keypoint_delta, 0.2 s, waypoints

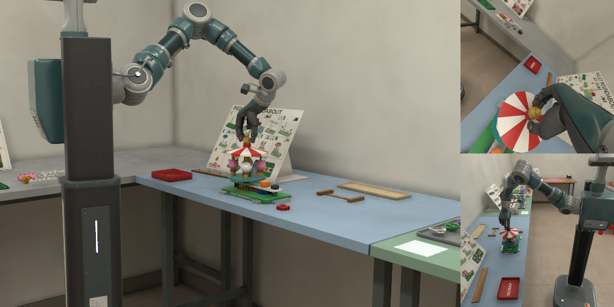R 59 233 1880, 1 100 1, -64 0 77, 33, tips 15 23 125, 24 71 125, 7 71 125, -10 40 66, -21 39 59. Base. Camera 424, 0 15 99, 100 0 0

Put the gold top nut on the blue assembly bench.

R500500500476500488523500510t500500500m500500500r500500500l500500500 B500500500
